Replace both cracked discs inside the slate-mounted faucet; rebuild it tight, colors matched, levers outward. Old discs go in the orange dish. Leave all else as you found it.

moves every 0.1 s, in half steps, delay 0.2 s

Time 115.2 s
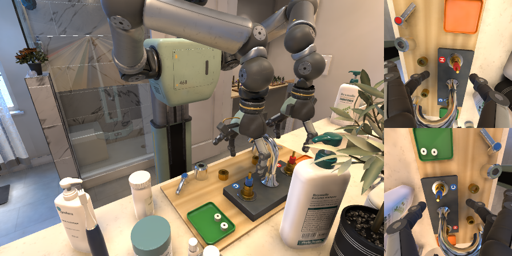C525 R538578371498600503446496584074t500448645i523602629m500540646r477602629e469482377 L583577398498600503553503416075t500551645i523400632m500459646r477397629e601478465

R503500495502500501500t500509500m500488500 L503500495t500491500m500512500
R503500495t500509500m500489500 L503500495t500491500m500512500
R505502496t500509500m500495500 L503502495t500491500m500505500
R506500494t500510500m500496500 L503502495502500501500t500490500m500505500
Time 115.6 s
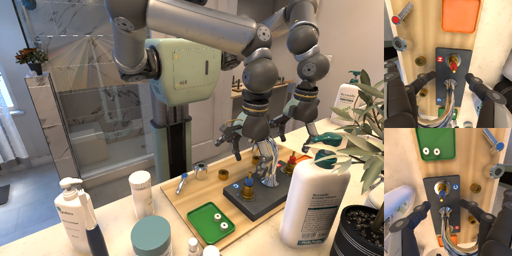C525 R539579369497600504446495584051t500458645i523602629m500527647r477602629e470483377 L584577396498600504553504416052t500542645i523400632m500472647r477397629e600478463

R504500493t500511500 L504500493t500489500
R503500495502500501500t500512500 L503500492t500488500
R503500495t500503499m500494499 L502500494t500497499m500506499r500501501
R504500498t500510497i500497503m500483494r500496503 L502498497t500490497i500499499m500517494r500503503
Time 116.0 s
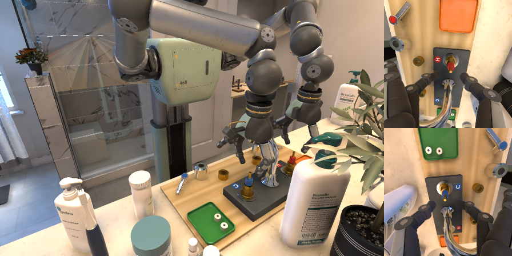C525 R541579368497600505446494584036t500469645i523602629m500523646r477602629e472484377 L585578394497600505553506416036t500531645i523400632m500477647r477397629e599479461

Rt500503500i500501500m500501500r500501500 Lt500497500i500497497m500499500r500500499
R499498502t500501500m500502501 Lt500498500m500499501r500500499
Rt500501501m500509503 Lt500499501m500491503r500498498
Lr500498498
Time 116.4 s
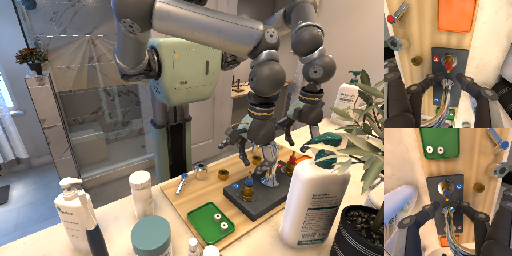C525 R542579367497600505446494584026t500474644i523602630m500518645r477602629e473484377 L585578394497600505553506416025t500525644i523401632m500482645r477400632e599479461

R499514502 L497514501502500501500
R502546501i500502498e516522494 L496546500e498526477
R502564501 L494564498e503538476
R500554500 L496556500r500497498e512544481
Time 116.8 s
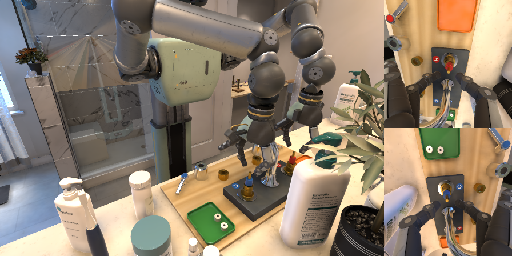C525 R542584367497600505447494584029t500476645i523601631m500522647r477603629e474486377 L585582393497600505553506416029t500524645i523401632m500478647r477401633e599482459

R499532502 L497534501e512538489
R498510503 L498512503r500496496
hold
Lr500498498
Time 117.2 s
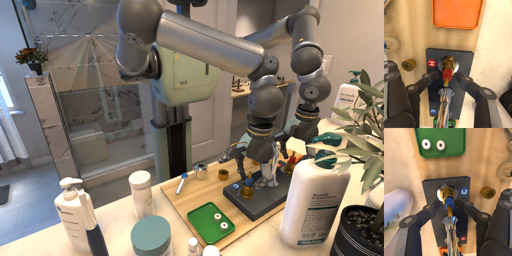C525 R542592367497600505446494584029t500476645i523601631m500522647r477603629e475490375 L585591393496600506553507416029t500524645i523401632m500478647r477399631e601488457

hold
R502500501t500503500i500502498m500497500 Lt500497500m500503500
R502500504t500504500m500495500 Lt500495500m500505500
Rt500504500m500495500 Lm500505500
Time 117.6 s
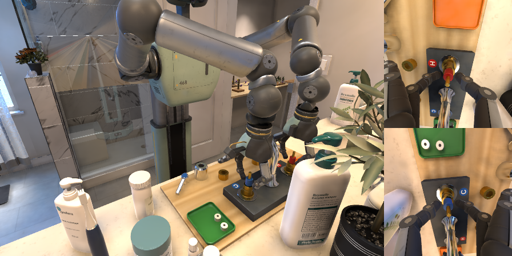C525 R542592367497600505446494584028t500476645i523601631m500522647r477603629e475490375 L585591393497600505553506416028t500524645i523401632m500478647r477397629e601488457

Rt500504500i500502498m500495500 Lt500495500m500505500
Rt500504500m500495500 Lt500495500m500505500
Rt500504500 Lt500499500m500501500
Rt500502500m500496499 Lt500495498i500497498m500509497r500502502
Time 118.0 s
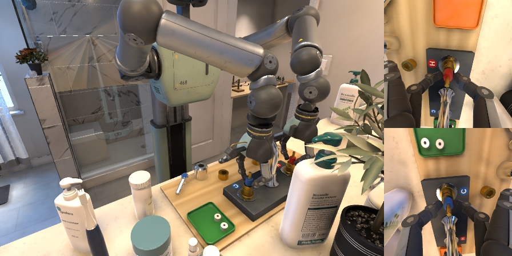C525 R542592367497600505446494584017t500481645i523600631m500516647r477603629e476490375 L585591393497600505553506416016t500518645i523401632m500484647r477397629e601488457

Rt500508497i500500499m500486494r500495504 Lt500490496i500501501m500517493r500506505
Rt500512495i500496503m500480491r500494505 Lt500493498i500505504m500511496
Rt500511495i500494505m500483492r500494505 Lt500493498i500507505r500506505
Rt500512496i500495504m500483493r500494505 Li500507505r500506505
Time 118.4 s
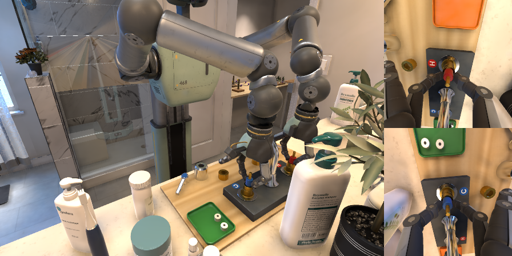C525 R542592367497600505446494584013t500482644i523597634m500513646r477599632e476490375 L585591393497600505553506416013t500517644i523402633m500486646r477402633e601488457

Rt500511496i500497502r500494505 Li500507505r500507505
Ri500497502r500493505 Li500507504r500507505
R499494502r500493504 L499494502i500507504r500507504
R499484502i500497502r500494504 L499484502i500505503r500507504
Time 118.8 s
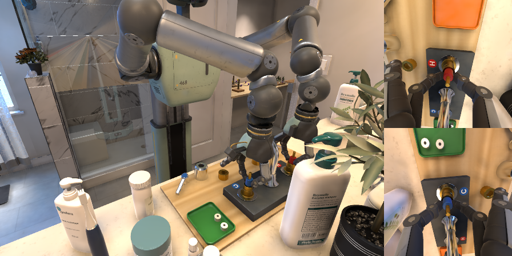C525 R542592367497600505446494584013t500483644i523591639m500513646r477592638e476490375 L585591393497600505553506416013t500517645i523411640m500486646r477409638e601488457

R497470508i500497502r500494504 L496470507i500506503r500506504
R492456516r500494504 L490456515r500506503
R480458535t500512496r500497502 L477460533
R467480562 L457480556i500504502m500510496r500502501
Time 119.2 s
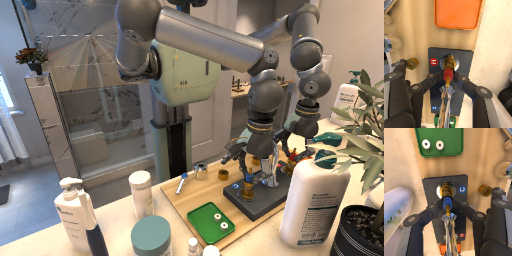C525 R542587368497600505446494584013t500483644i523588641m500513646r477585643e474487376 L584585394497600505553506416013t500517645i523418643m500486646r477417643e601485459

R456504584m500482492r500501499 L443502575t500492497r500503501
R450520596e473504490 L433518586m500511496
R447528601e480506490 L429526590e519506519
R445530605t500511496r500498501e489512491 L429530592t500491497m500513495e514508511
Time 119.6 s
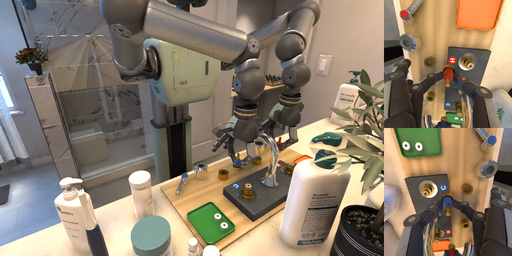C525 R533586385497600505447494584013t500483645i523587641m500514646r477584643e466485375 L572585409497600505553506416013t500517645i523422645m500486646r477421645e606483466

R450534596m500483493e499518490 L433534586t500490496m500514494e511514502
R459544578r500497501e512524493 L446544570
R473554554502500501500t500510496m500484493 L463552547m500515494
R487560525r500498501 L482558524t500490496
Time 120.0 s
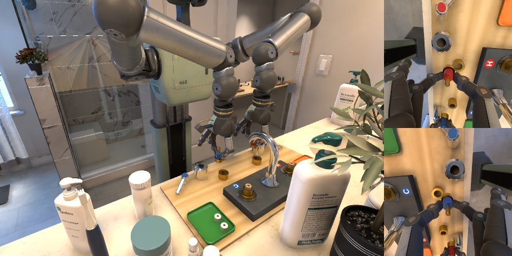C525 R523594405497600505446495584013t500483645i523587641m500514646r477582644e466488373 L558593427497600505554506416012t500516644i523422645m500486646r477422645e609486467

R495554508r500497501 L495552508m500516493
R499536502 L499536502
R499516502 L496516502
L496504502
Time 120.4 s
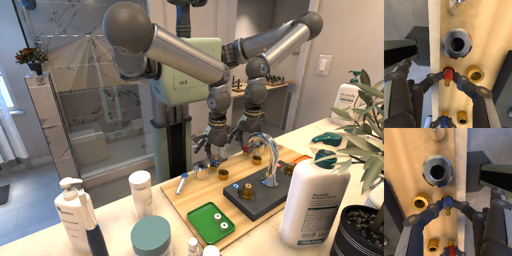C525 R521605408497600505447494584013t500483645i523587641m500514646r477578645e470496371 L556604429496600506554507416012t500516644i523422645m500486646r477422645e609493463

hold
hold
hold
hold
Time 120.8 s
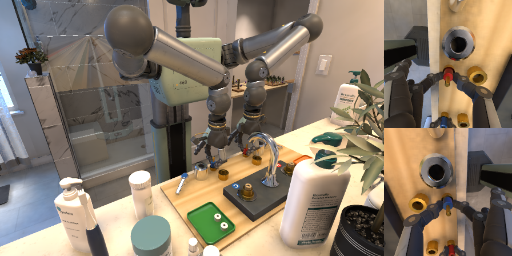C525 R521606409497600505446494584013t500483644i523587641m500514646r477578645e470496371 L556605429496600505554507416012t500516644i523422645m500486646r477422645e609494462

R499498502
hold
hold
hold
R498500499 Lm500515494
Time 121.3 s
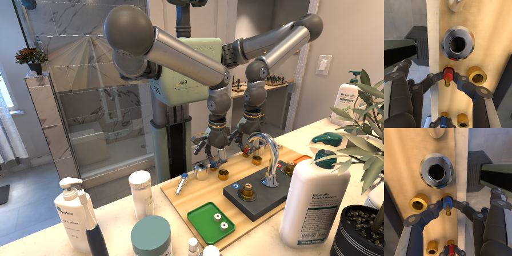C525 R521606409497600505447494584013t500483644i523587641m500514646r477578645e470496371 L556605429496600506554507416012t500516644i523422645m500486646r477422645e609494462

R498502499500502500500t500504499m500493498 Lt500496499m500507498
Rt500499500m500500501 Lt500501500m500500501
Rm500501500 L499500502500502500500m500499500
Rt500499500 Lt500501500
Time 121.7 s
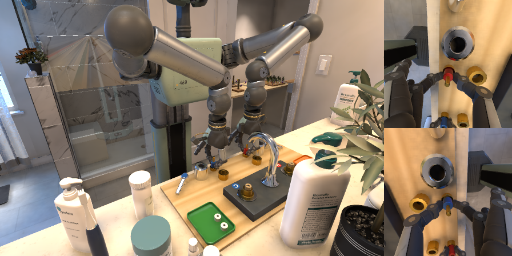C525 R521606408497600505447494585014t500483644i523587641m500514646r477578645e470496371 L556605429496600506554507416013t500517645i523422645m500486647r477422645e609494462

R499500502500502500500t500499500m500500499 Lm500499499
Rt500498500m500501500 Lt500502500m500498500
Rt500494500i500503498m500507500r500505498 Lt500506500i500495498m500494500r500495498
Rt500494500i500508494r500513493 Lt500506500i500486492m500494500r500487493
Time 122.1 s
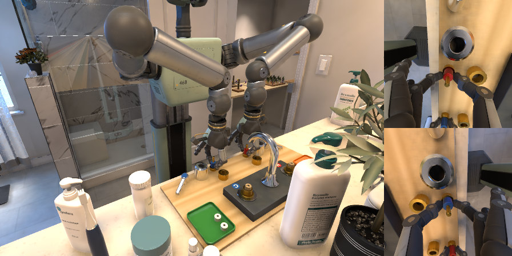C525 R521606408497600505448494585017t500481645i523587641m500516646r477578645e470496371 L556605429496600506553507415017t500518645i523422645m500484646r477422645e609494462

Rt500496500i500508494r500514492 Lt500504500i500486492r500486492
Ri500509493r500513491 Li500487491r500487491
Ri500508493r500512492 Li500488491r500488491e492486497
Ri500507494r500509494 Li500490492r500491493e482470495
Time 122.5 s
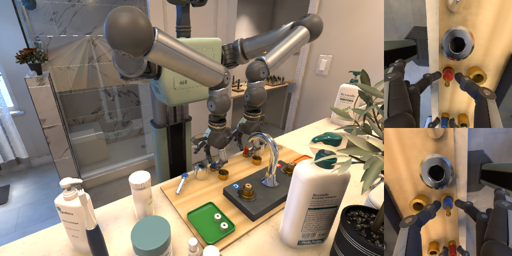C525 R521606408497600505448494585028t500476645i523594636m500522647r477590639e470496371 L556605429496600506553507415028t500523645i523409638m500478647r477410638e609494462

Rm500499500r500507494 L499496502e479466496
R499470502 L499468502r500496497e484456511
R499432502r500502498 L499430502
R498420492498496499500r500502498 L491414499498504499500i500499499
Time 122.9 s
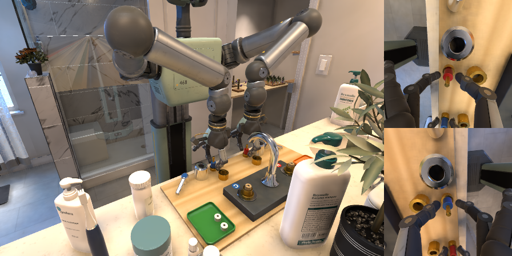C525 R521605408496600506448493585029t500476645i523602630m500522647r477600631e469495371 L556604429497600506553507415028t500524645i523399630m500478647r477400631e605486463

R497430472498492499500t500501500 L478420493498506499500
R497456438500482500500 L452444474500512500500
R500480403500474500500e465486499 L425470454500522500500e437480450
R499498383500470500500r500503498e472494499 L405488441498528499500e418488431
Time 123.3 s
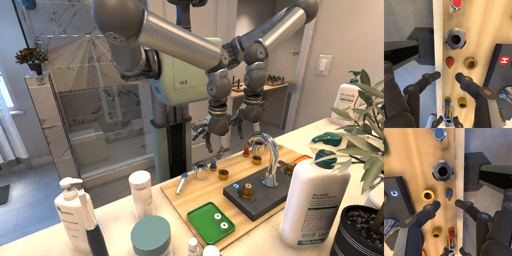C525 R521590404497600504444495583028t500476645i523602629m500522647r477599633e461487373 L553587428497600504550505413028t500524645i523398629m500478647r477397629e601476466

R498500377498466499500e479498496 L398492437498530499500e410496429
R496498379497466498500r500504496e488500497 L407492431498528499500e410502436
R498496380497466498500e498500499 L424492418497526501500e414506445
R500498381498464499500r500502498e509502501 L461494404497522501500
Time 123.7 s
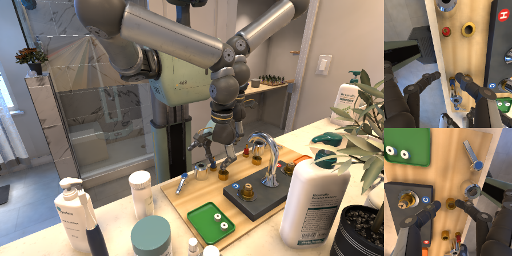C525 R521589378497600504426495567027t500477645i523602629m500522647r477600631e455486372 L533584415499600505531505405028t500524645i523398629m500478647r477397629e582474451

R503498381497464498500e518518495 L501496394497514501500
R503510398496470500500e521530490 L534498391499508502500
R502526426497478501500 L553498394
R502540456497486501500e518540487 L563500398
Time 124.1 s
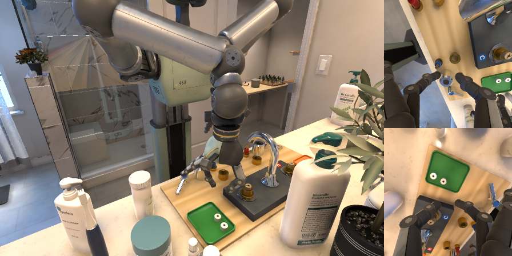C525 R521589352497600503412496546027t500477645i523602629m500522647r477602629e458489371 L527583393500600504517504402028t500524645i523398629m500478647r477397629e569477443

R501548484498494499500e508550484 L561502404
R498536499 L542512430
R499514502 L525524457
L514522483
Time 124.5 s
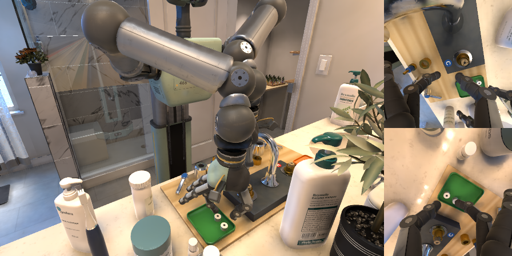C525 R521599343497600502408496538027t500477645i523602629m500522647r477603629e460497369 L540584370499600505516505401028t500524645i523398629m500478647r477397629e561485437

hold
R501498506
hold
hold
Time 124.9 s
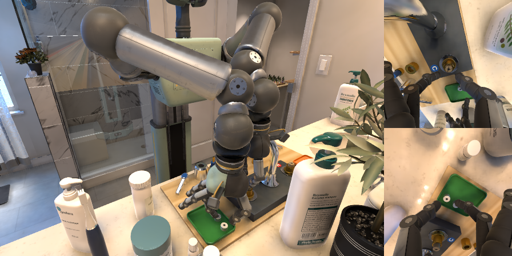C525 R521600343497600502408497539027t500477645i523602629m500522647r477603629e460497369 L542588366499600504516504401028t500524645i523398629m500478647r477397629e560488436

hold
hold
L504498505
hold
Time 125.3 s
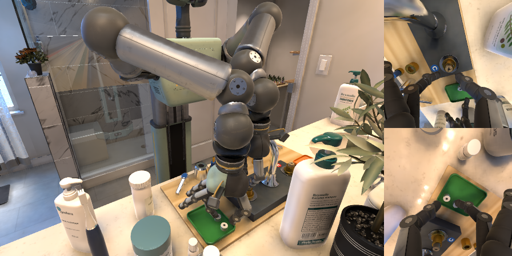C525 R520600343497600502408497539027t500477645i523602629m500522647r477603629e459497369 L542588366499600504516504401028t500524645i523398629m500478647r477397629e560488436

hold
hold
hold
Re502520494 L500500504
Re495532490
